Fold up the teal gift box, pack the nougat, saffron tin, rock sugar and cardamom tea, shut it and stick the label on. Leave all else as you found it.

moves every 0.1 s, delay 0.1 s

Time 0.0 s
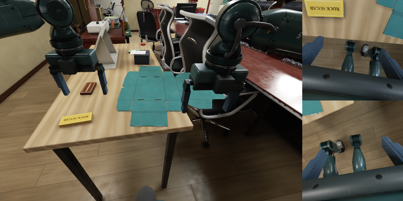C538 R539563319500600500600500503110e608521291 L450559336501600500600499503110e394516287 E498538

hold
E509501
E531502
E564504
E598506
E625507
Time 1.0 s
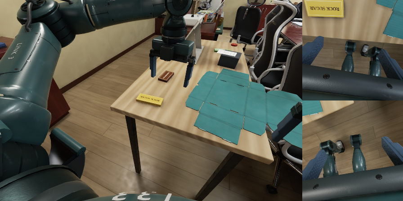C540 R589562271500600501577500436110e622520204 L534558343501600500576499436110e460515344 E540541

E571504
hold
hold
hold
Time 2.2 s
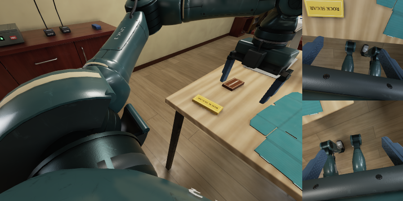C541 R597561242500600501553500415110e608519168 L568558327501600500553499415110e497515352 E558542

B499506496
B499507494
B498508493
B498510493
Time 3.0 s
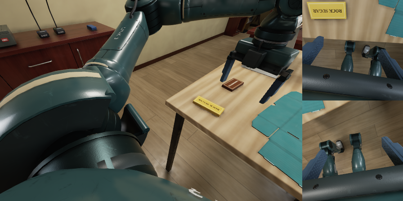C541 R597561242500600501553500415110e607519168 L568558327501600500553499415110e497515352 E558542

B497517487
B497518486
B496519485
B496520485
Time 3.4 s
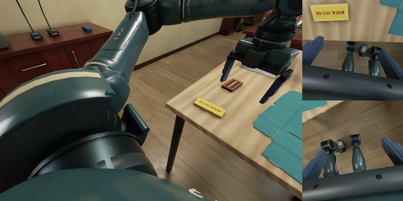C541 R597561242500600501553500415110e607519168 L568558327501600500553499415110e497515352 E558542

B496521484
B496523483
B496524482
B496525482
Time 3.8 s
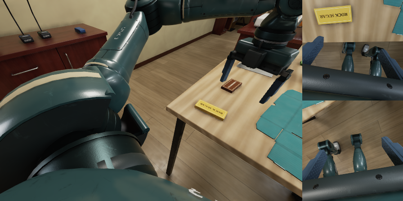C541 R597561242500600501553500415110e607519168 L568558327501600500553499415110e497515352 E558542

B495526480
B495527479
B495529478
B495530478
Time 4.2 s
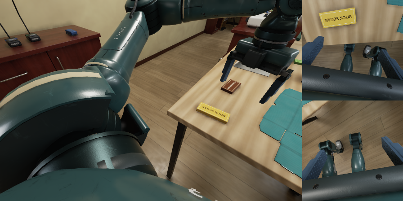C541 R597561242500600501553500415110e607519168 L568558327501600500553499415110e497515353 E558542

B494530477
B494531476
B494532476
B494534475
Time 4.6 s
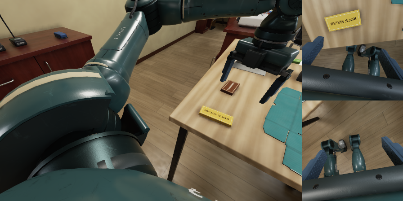C541 R597561242500600501553500415110e606519169 L568558327501600500553499415110e497515353 E558542

B494534475
B494535474
B494536473
B494537472
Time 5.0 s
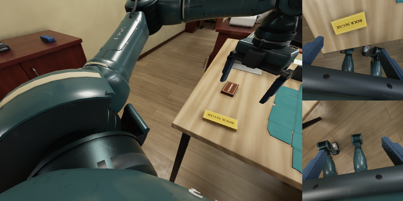C541 R597561242500600501553500415110e606519168 L568558327501600500553499415110e497515353 E558542

B493538471
B493538472
B493539471
B493540470
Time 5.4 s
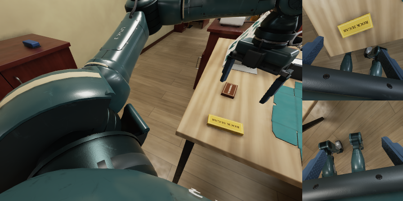C541 R597561242500600501553500415110e606519169 L568558327501600500553499415110e497515353 E558542

B493539470
B493540470
B493541470
B493542469
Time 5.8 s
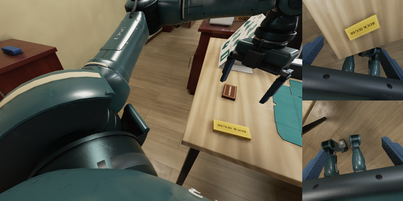C541 R597561242500600501553500415110e606519168 L568558327501600500553499415110e497515353 E558542

B493542468
B493541469
B493542469
B493543468
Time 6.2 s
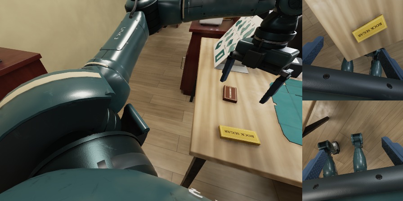C541 R597561242500600501553500415110e606519169 L568558327501600500553499415110e497515353 E558542

B493543468
B492543468
B492543468
B493543467
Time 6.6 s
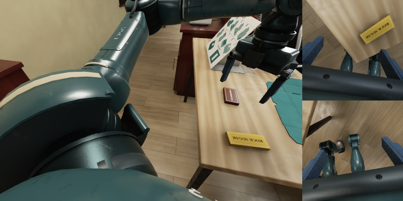C541 R597561242500600501553500415110e606519168 L568558327501600500553499415110e497515353 E558542

B493543467
B493543467
B493542469
B493542469
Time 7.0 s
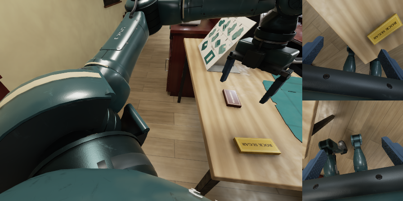C541 R597561242500600501553500415110e606519168 L568558327501600500553499415110e497515353 E558542

B492543468
B492542468
B493542469
B493541469
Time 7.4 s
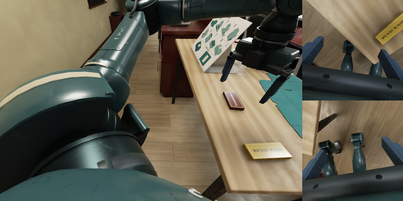C541 R597561242500600501553500415110e606519168 L568558327501600500553499415110e497515353 E558542

B493541469
B493541469
B493541469
B493541470
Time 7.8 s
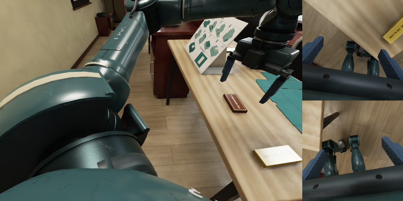C541 R597561242500600501553500415110e606519168 L568558327501600500553499415110e497515353 E558542

B493540471
B493539471
B494538471
B494537472
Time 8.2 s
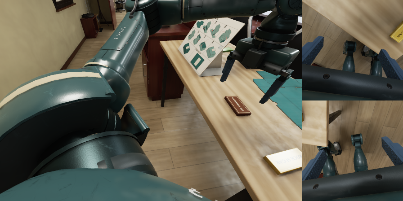C541 R597561242500600501553500415110e606519168 L568558327501600500553499415110e497515353 E558542

B494537472
B493536472
B493536473
B494535474
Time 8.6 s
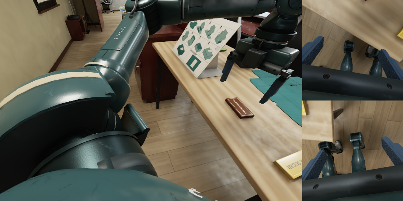C541 R597561242500600501553500415110e606519168 L568558327501600500553499415110e497515353 E558542

B494533475
B494532476
B494531477
B495531477
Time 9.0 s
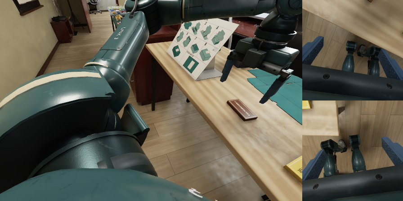C541 R597561242500600501553500415110e607519168 L568558327501600500553499415110e497515353 E558542

B495530477
B495529478
B495528479
B495526480
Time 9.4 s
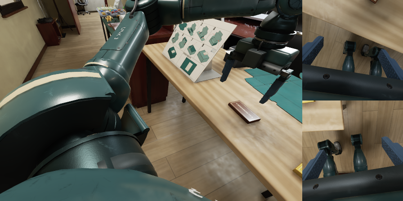C541 R597561242500600501553500415110e607519168 L568558327501600500553499415110e497515352 E558542

B495525481
B495524482
B496523483
B496522484
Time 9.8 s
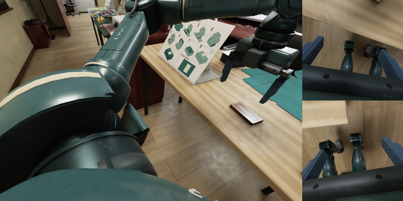C541 R597561242500600501553500415110e607519168 L568558327501600500553499415110e497515352 E558542

B496521484
B496520485
B497518487
B497517488
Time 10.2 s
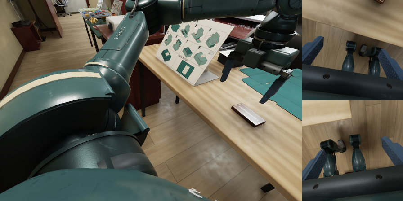C541 R597561242500600501553500415110e607519168 L568558327501600500553499415110e497515352 E558542

B497515488
B497514489
B498513490
B498512491
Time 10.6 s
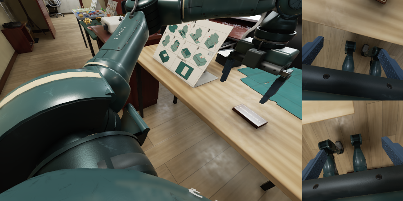C541 R597561242500600501553500415110e608519168 L568558327501600500553499415110e497515352 E558542

B498510492
B498509494
B499507495
B499506495
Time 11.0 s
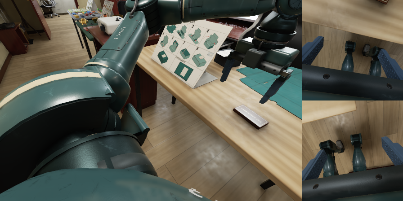C541 R597561242500600501553500415110e608519168 L568558327501600500553499415110e497515352 E558542

B499505496
hold
B500502499
hold
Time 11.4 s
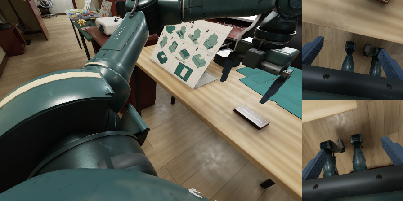C541 R597561242500600500553500415110e608519168 L568558327501600500553499415110e497515351 E558542

hold
hold
hold
E494500
E474501
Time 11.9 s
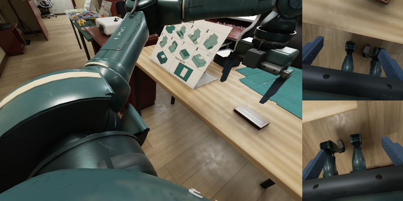C541 R597561242500600501553500415110e608519168 L568558327501600500553499415110e497515351 E558542

E442502
E407504
E378504
E362505
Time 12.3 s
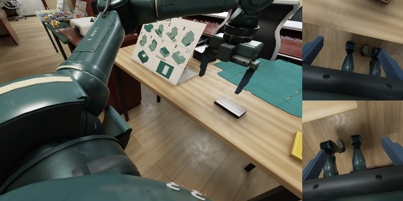C542 R591561266500600501573500431110e620519197 L541558341501600500572499431110e467515347 E543543

E359505
E370505
E396504
E431502
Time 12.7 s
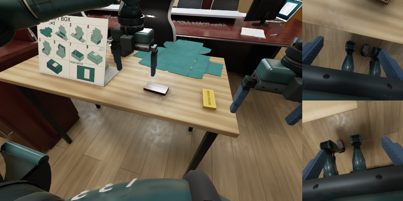C543 R557561310500600501598500482110e619519268 L474557345501600500598499482110e408514309 E510544

hold
hold
hold
hold
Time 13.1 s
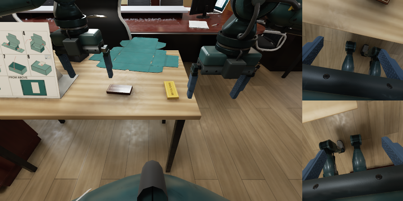C543 R542561318500600500600500500110e610519289 L454557339501600500600499499110e396514292 E500544

hold
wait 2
B506500500
B520499500
B537498500
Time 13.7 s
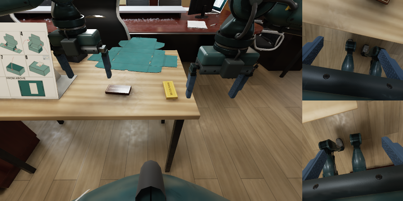C543 R541560319500600501600500500110e610519291 L454557339501600501600499500110e396514294 E500544

B547497500
B546498500
B536498500
B519499500
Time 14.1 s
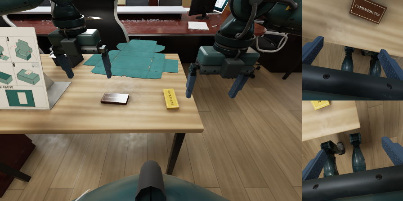C543 R541561318500600500600500500110e610519290 L454558339501600500600499500110e396514293 E500544

hold
hold
B500500500
B503500500
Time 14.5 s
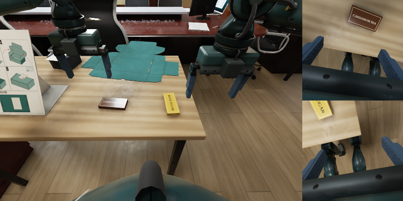C543 R541561319500600500600500500110e610519289 L454557339501600500600499500110e396514292 E500544

B504500500
B505500500
B506500500
B507500500
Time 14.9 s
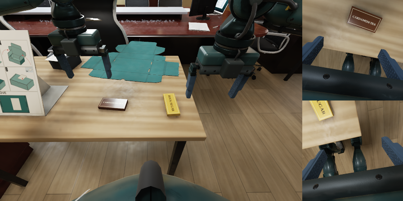C543 R541561319500600501600500500110e610519289 L454557339501600501600499500110e396514292 E500544

B508499500
B508499500
B509499500
B509500500
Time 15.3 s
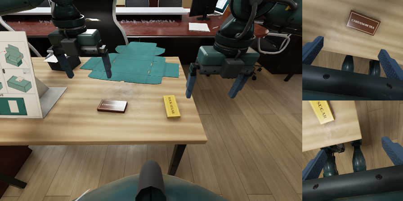C543 R541561318500600500600500500110e610519289 L454557339501600500600499500110e396514292 E500544

B510500500
B510500500
B510499500
B511499500
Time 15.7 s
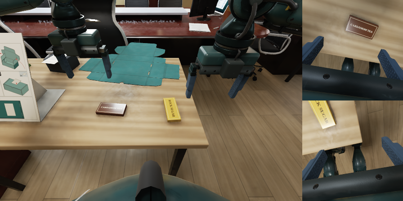C543 R541561318500600500600500500110e610519289 L454557339501600500600499500110e396514292 E500544

B511499500
B511500500
B511500500
B511500500
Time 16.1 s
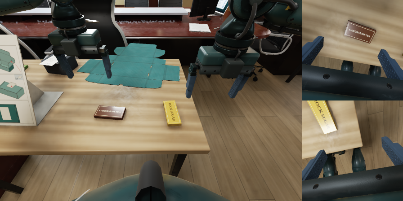C543 R541561319500600500600500500110e610519290 L454557339501600500600499500110e396514292 E500544

B511499500
B511499500
B510499500
B510500500
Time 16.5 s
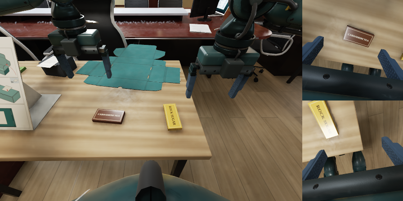C543 R541561319500600500600500500110e610519289 L454557339501600500600499500110e396514292 E500544

B509500500
B509500500
B508499500
B508499500
